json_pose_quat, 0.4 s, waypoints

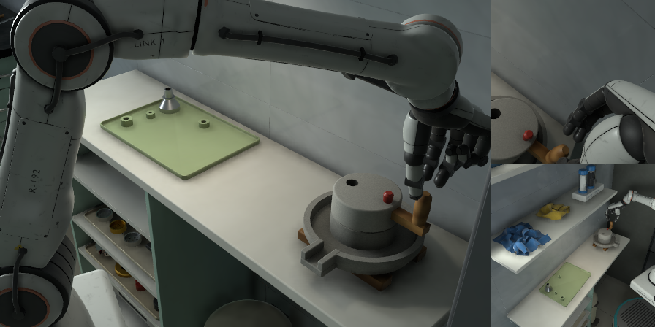R 674 -77 211, 0 1 -100, 93 37 0, 35, tips 21 38 177, 34 94 178, 9 94 178, -14 57 94, -30 55 84. Camera 92 -652 728, 35 77 -53, 91 -42 0
{"arm": {"position": [0.674, -0.077, 0.211], "rotation": [0.001, -0.563, -0.827, -0.003], "gripper": 0.035, "thumb": [0.021, 0.038, 0.177], "index": [0.034, 0.094, 0.178], "middle": [0.009, 0.094, 0.178], "ring": [-0.014, 0.057, 0.094], "little": [-0.030, 0.055, 0.084]}}

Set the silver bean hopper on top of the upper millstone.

{"arm": {"position": [0.674, -0.077, 0.210], "gripper": 0.087, "thumb": [0.021, -0.010, 0.177], "index": [0.025, 0.144, 0.178], "middle": [0.008, 0.061, 0.117], "ring": [-0.014, 0.057, 0.093]}}
